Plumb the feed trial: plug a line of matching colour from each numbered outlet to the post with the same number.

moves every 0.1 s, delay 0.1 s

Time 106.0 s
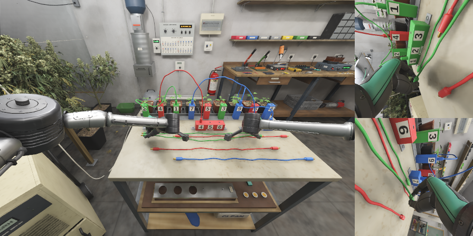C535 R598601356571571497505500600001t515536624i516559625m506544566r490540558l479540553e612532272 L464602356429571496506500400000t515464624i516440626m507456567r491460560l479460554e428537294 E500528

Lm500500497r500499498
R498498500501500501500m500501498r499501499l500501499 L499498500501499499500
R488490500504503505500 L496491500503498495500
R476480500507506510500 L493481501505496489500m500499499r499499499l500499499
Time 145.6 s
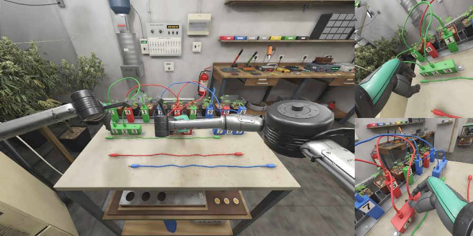C535 R500594370478571567594496535002t516534624i517558626m507545563r490543556l478542551e561541298 L426581349485598516545521414012t515473624i515434625m507456574r490460566l478461560e383543259 E500528

Rt502515494i502484493
Rt502518493i502481492
Rt502521492i502479491
Rt502527489i503473487
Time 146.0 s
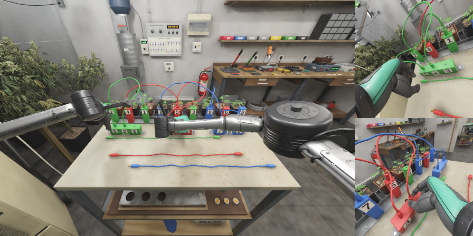C535 R500595371478571567594496535002t517535624i518557626m507545563r490543556l478542551e561542298 L426581349485598516545521414012t515473624i515434625m507456574r490460566l478461560e383543260 E500528

R500501501t504536482i506465479
R501500502i507464478
R500503502t504536481
R500507501t505536481i508464479
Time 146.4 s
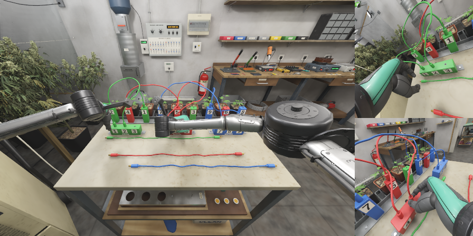C535 R500595371478571567594496535001t516535624i516557625m507545563r490543556l478542551e561541298 L426581349485598516545521414012t515473624i515434625m507456574r490460566l478461560e383543260 E500528

R499510500
R499513500
R498513500
R497514500t501534482i508463478
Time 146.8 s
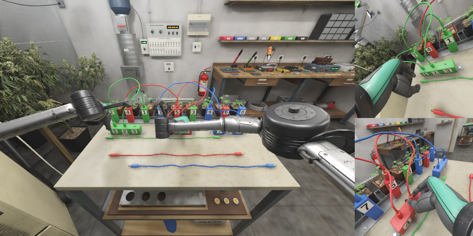C535 R500596372478570568594495535000t519536623i516558625m507545563r490543556l478542551e561542298 L426581349485597516545521414012t515473624i515434625m507456574r490460566l478461560e382543260 E500528

R497513500498499500500
hold
hold
hold
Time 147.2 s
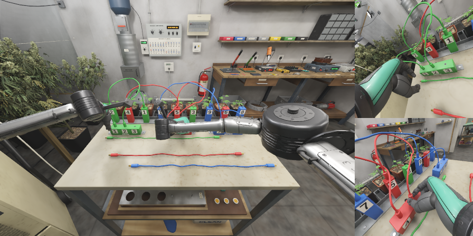C535 R500597372478570568594495535000t521538623i516558626m507545563r490543556l478542551e560543298 L426581350485597516545521414012t515473624i515434625m507456574r490460566l478461560e382543260 E500528

hold
hold
R496509500
R494508499
R494509499
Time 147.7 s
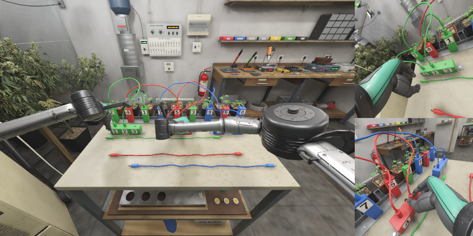C535 R500597371478570568594495535000t521538623i516559626m507545563r490543556l478542551e560543298 L426581349485597516545521414012t515473624i515434625m507456574r490460566l478461560e382543260 E500528

R494511499
R494513498
R493514497
R494513500
